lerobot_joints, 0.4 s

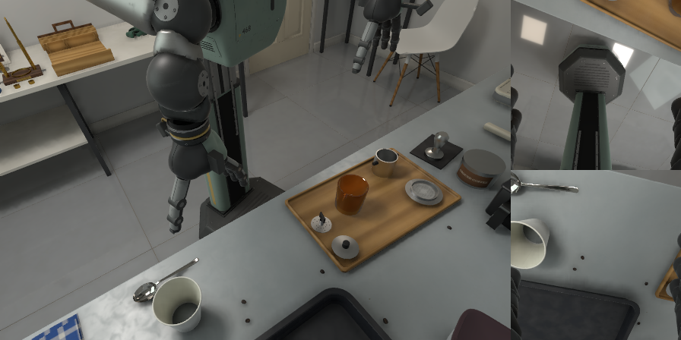R joints -11 126 4 103 -71 32 24, 434 -514 233, 0 0 -100, 0 100 0, 126, tips 0 -75 145, 23 74 147, 0 74 147, -23 74 147. L joints 139 7 -115 94 -69 47 -95, 487 2 316, 0 0 -100, 0 -100 0, 126, tips 0 76 145, 23 -74 147, 0 -74 147, -23 -74 147. Torso joints 793. Base. Camera 751 -722 661, -48 52 -71, 77 64 -5
{"right_j1.pos": -11.2, "right_j2.pos": 125.8, "right_j3.pos": 3.7, "right_j4.pos": 103.5, "right_j5.pos": -71.4, "right_j6.pos": 31.7, "right_j7.pos": 23.6, "right_grip.pos": 100, "right_thumb_x.pos": 0.0, "right_thumb_y.pos": -75.3, "right_thumb_z.pos": 145.1, "right_index_x.pos": 23.0, "right_index_y.pos": 73.6, "right_index_z.pos": 146.7, "right_middle_x.pos": 0.0, "right_middle_y.pos": 73.6, "right_middle_z.pos": 146.7, "right_ring_x.pos": -23.0, "right_ring_y.pos": 73.6, "right_ring_z.pos": 146.7, "left_j1.pos": 138.7, "left_j2.pos": 7.0, "left_j3.pos": -114.7, "left_j4.pos": 94.3, "left_j5.pos": -68.7, "left_j6.pos": 46.8, "left_j7.pos": -94.5, "left_grip.pos": 100, "left_thumb_x.pos": 0.0, "left_thumb_y.pos": 75.7, "left_thumb_z.pos": 144.9, "left_index_x.pos": 23.0, "left_index_y.pos": -74.0, "left_index_z.pos": 146.6, "left_middle_x.pos": 0.0, "left_middle_y.pos": -74.0, "left_middle_z.pos": 146.6, "left_ring_x.pos": -23.0, "left_ring_y.pos": -74.0, "left_ring_z.pos": 146.6, "t1.pos": 793.1, "forward.pos": 0.0, "left.pos": 0.0, "turn_left.pos": 0.0}

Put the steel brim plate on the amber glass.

{"right_j1.pos": -10.4, "right_j2.pos": 125.7, "right_j3.pos": 3.5, "right_j4.pos": 104.1, "right_j5.pos": -71.7, "right_j6.pos": 31.6, "right_j7.pos": 23.8, "right_grip.pos": 100, "right_thumb_x.pos": 0.0, "right_thumb_y.pos": -75.3, "right_thumb_z.pos": 145.1, "right_index_x.pos": 23.0, "right_index_y.pos": 73.6, "right_index_z.pos": 146.8, "right_middle_x.pos": 0.0, "right_middle_y.pos": 73.6, "right_middle_z.pos": 146.8, "right_ring_x.pos": -23.0, "right_ring_y.pos": 73.6, "right_ring_z.pos": 146.8, "left_j1.pos": 138.9, "left_j2.pos": 7.5, "left_j3.pos": -114.5, "left_j4.pos": 95.0, "left_j5.pos": -68.8, "left_j6.pos": 46.7, "left_j7.pos": -94.2, "left_grip.pos": 100, "left_thumb_x.pos": 0.0, "left_thumb_y.pos": 75.7, "left_thumb_z.pos": 144.9, "left_index_x.pos": 23.0, "left_index_y.pos": -74.0, "left_index_z.pos": 146.6, "left_middle_x.pos": 0.0, "left_middle_y.pos": -74.0, "left_middle_z.pos": 146.6, "left_ring_x.pos": -23.0, "left_ring_y.pos": -74.0, "left_ring_z.pos": 146.6, "t1.pos": 793.1, "forward.pos": 33.3, "left.pos": -98.3, "turn_left.pos": -6.4}
